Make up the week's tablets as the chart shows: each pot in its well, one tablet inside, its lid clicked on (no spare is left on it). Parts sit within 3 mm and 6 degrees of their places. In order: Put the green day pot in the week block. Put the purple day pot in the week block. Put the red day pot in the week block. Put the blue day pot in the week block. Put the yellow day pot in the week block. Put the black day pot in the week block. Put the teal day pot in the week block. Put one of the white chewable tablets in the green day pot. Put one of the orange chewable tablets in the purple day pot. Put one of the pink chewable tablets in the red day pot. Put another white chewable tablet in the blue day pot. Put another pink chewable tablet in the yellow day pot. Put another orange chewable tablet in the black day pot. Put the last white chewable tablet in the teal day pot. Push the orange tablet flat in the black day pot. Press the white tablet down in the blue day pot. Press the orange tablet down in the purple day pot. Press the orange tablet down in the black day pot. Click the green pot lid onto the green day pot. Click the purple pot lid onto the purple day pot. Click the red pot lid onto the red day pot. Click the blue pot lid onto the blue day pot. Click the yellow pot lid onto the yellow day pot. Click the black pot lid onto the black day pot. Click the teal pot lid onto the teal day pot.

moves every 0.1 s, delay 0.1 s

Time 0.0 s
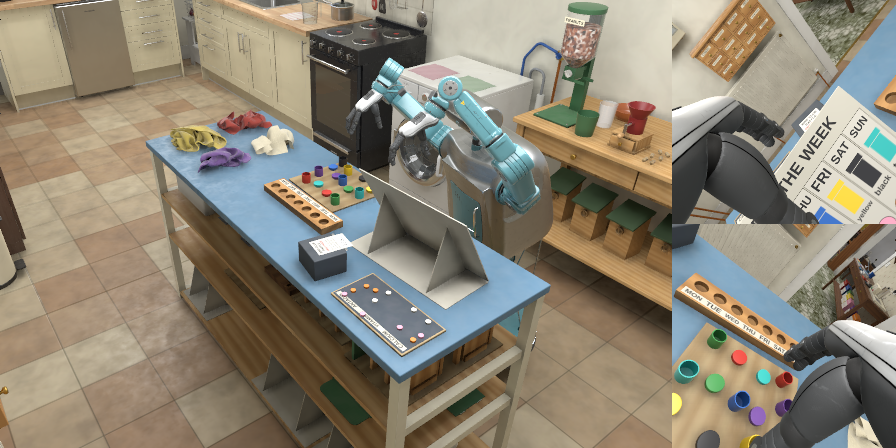C533 R527717738500600500408500461096t515488623i521606624m504606625e554706810 L555692632500600500592500539096t515512623i521394624m504394625e627692618

hold
R500498500 L500498500
R501494500e497499498 L501494501e496499500
R502489501e495497496 L502489501e495496500
R502485501e497493496 L502485501e496492501
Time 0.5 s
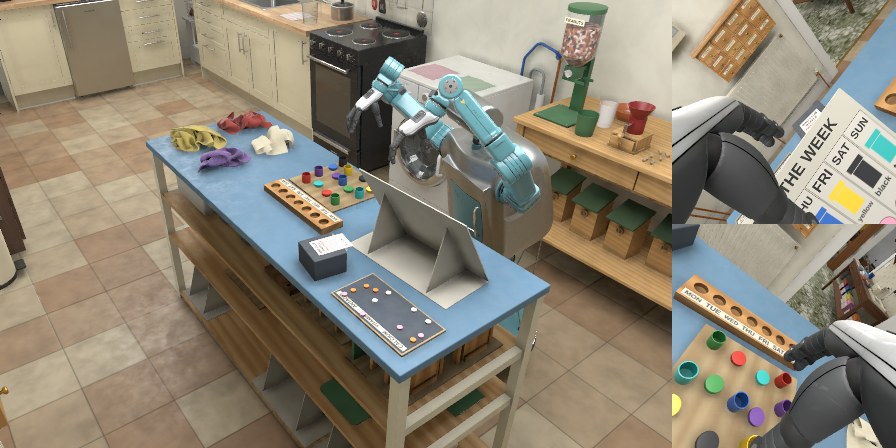C533 R528715738500600500408500461096t515488623i521606624m504606625e553706810 L556690632500600500592500539096t515512623i521394624m504394625e626692618

R501481500500500501500e499488496 L502481501e496487504
R501477500e500484496 L501477500500500500500e497484506
R501473501e501482495 L501473500e497481509
R500473500e502481494 L501473500e497480510
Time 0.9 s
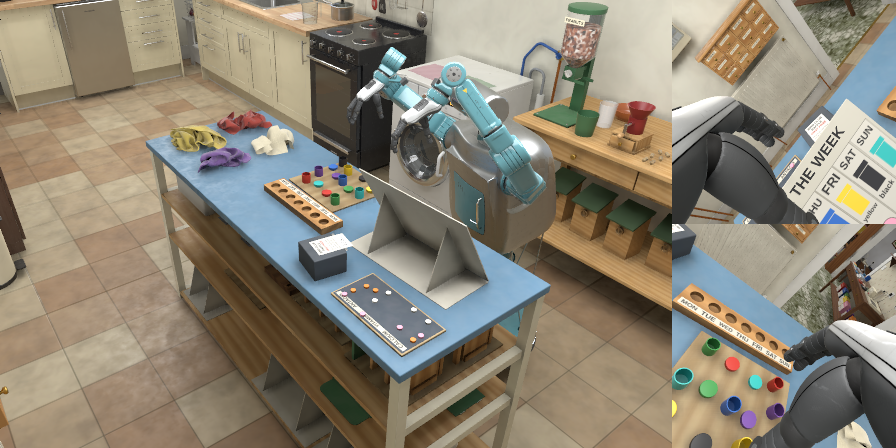C533 R528706739499600500408499461096t515488623i521606624m504606625e552701808 L557681632500600500592500539096t515512623i521394624m504394625e625686620

R500475500e502481495 L500475501499500501500e499480509
R500480500e503482498 L499479500e501481507
R500481500e503483498 L500480500500500500500e500482507
R500481500e503483498 L500481500e500482506
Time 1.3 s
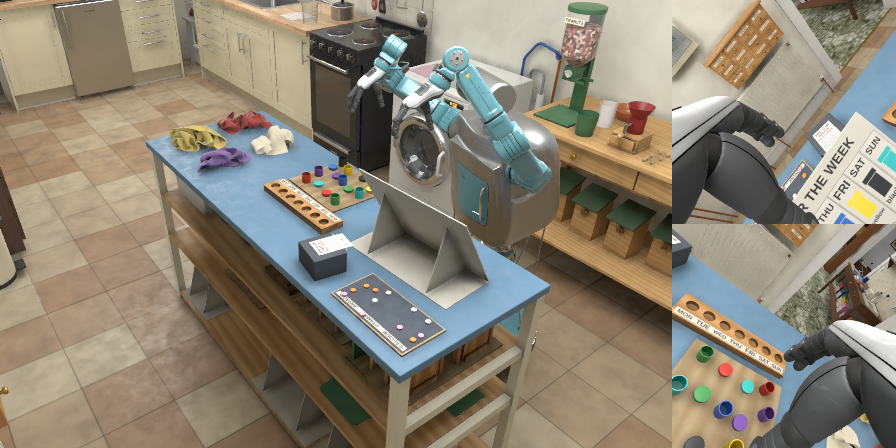C533 R528695739499600500408499461096t515488623i521606624m504606625e553693806 L557671632499600500592501539096t515512623i521394624m504394625e624678624

R500479500e503482498 L500480500e501481507
R500480500e503482498 L500480500e501481507
R500481500e503483498 L500480500e501481506
R500480499e503482498 L499480500e501480507
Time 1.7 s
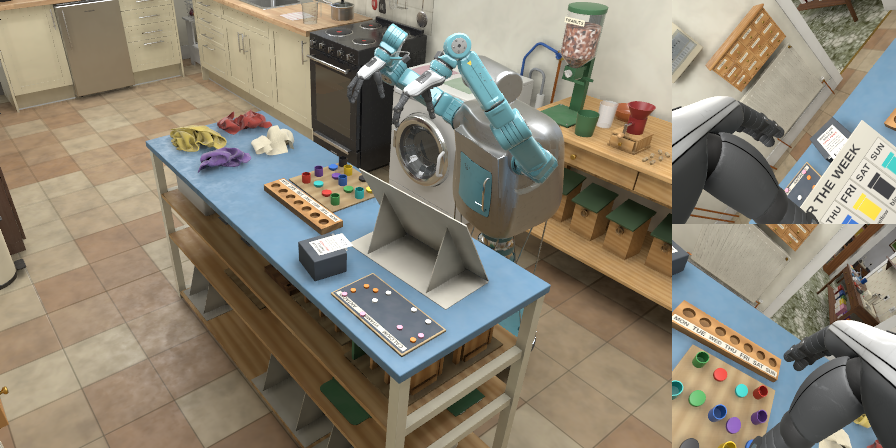C533 R528687739499600500408499461096t515488623i521606624m504606625e555685805 L557662632499600500592501539096t515512623i521394624m504394625e624669627

R500480499e503482498 L499480500e501480507
R499479500e503482498 L500479500e501480507
R499478500e503481498 L500478500e501479508
R500478500e503481497 L499479500e500479509
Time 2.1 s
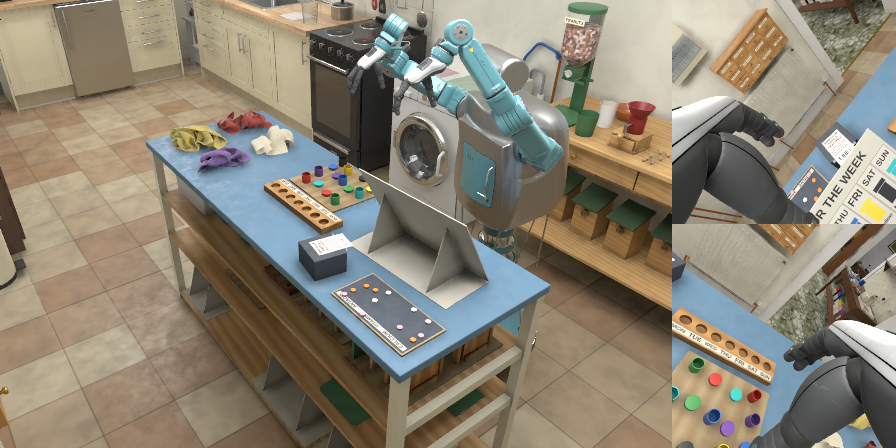C533 R528678739499600500408499461096t515488623i521606624m504606625e556677804 L557653632499600500592501539096t515512623i521394624m504394625e625661630

R500480500e503483498 L499481499e500481507
R499482500e502483498 L499481500e500481507
R499481500e502483498 L499481500e500481507
R500480500e502483497 L500479500e501479508
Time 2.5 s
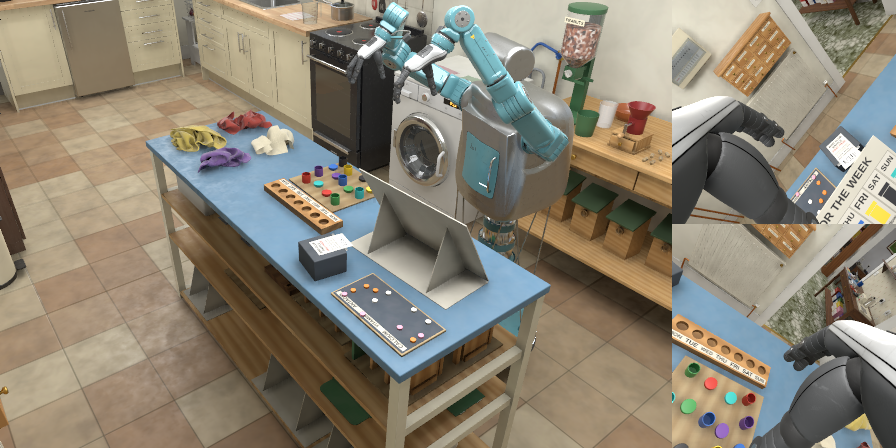C533 R528669738499600500408499461096t515488623i521606624m504606625e557669803 L556644632499600500592501539096t515512623i521394624m504394625e625652634

R500481500e502483497 L499481499e500480507
R499481499e502483496 L499481500e500480508
R499482499e501485496 L499482500e500482507
R499482500e501485495 L499482499e499481508
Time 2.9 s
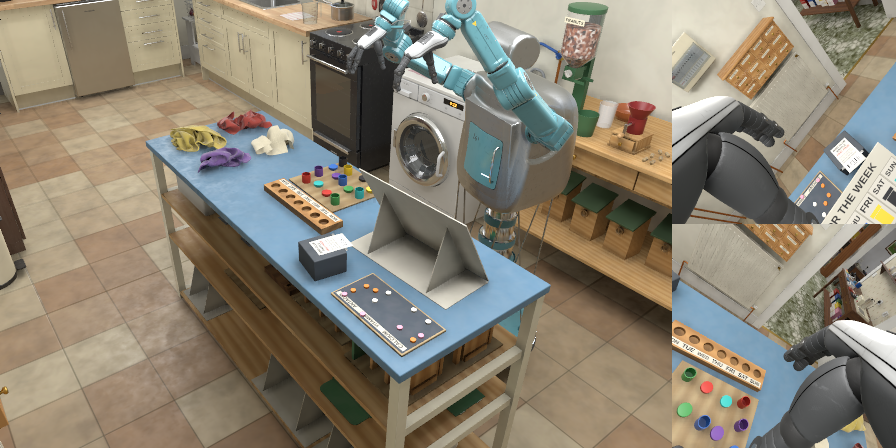C533 R528661738499600500408499461096t515488623i521606624m504606625e558662802 L556636632499600500592501539096t515512623i521394624m504394625e625644637

R499483500500500499500e500486496 L499483500e499482507
R500486500e500488496 L499487500500500499500e499486503
R499491500e499493497 L499492499e498491499
R499496499e498498497 L499496499e497497499
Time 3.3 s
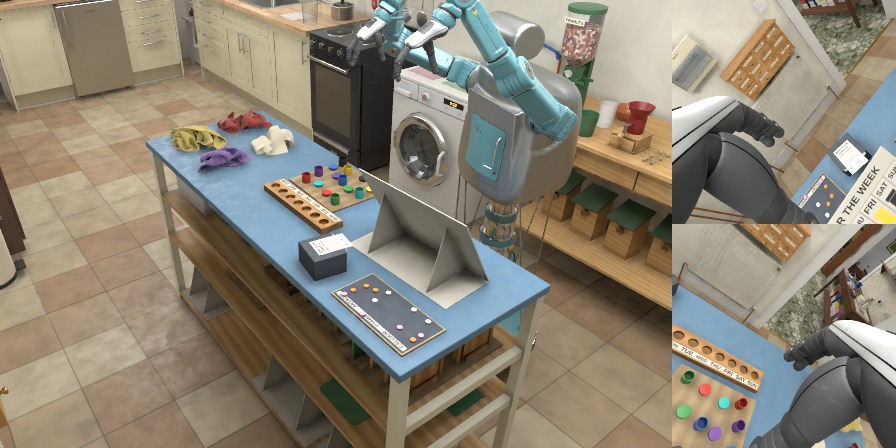C533 R528654738500600500408500461096t515488623i521606624m504606625e558656800 L556630632500600500592500539096t515512623i521394624m504394625e624636640

Re498503497
hold
hold
hold
